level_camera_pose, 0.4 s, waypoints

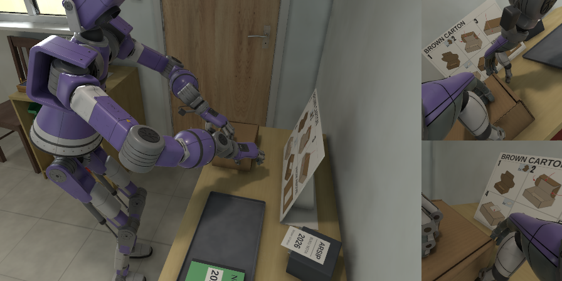R 138 713 891, 15 91 38, 96 -23 17, 56, tips 15 11 124, 21 82 125, 4 82 125, -13 82 122. L 32 687 981, 15 99 -6, -91 16 39, 56, tips 15 -11 125, 21 -81 125, 4 -83 125, -12 -83 121. Base. Camera 774, 0 57 82, 100 0 0
R535678473515591538596477517056t500500500i500500500m500500500r500500500 L508672495515599494409516539056t500500500i500500500m500500500r500500500 B500500500

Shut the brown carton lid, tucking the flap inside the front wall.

R535678473515591538596477517062t500495501i500506501m500503500r500496499 L508672495515599494409516538055i500500501m500504500 B500501500
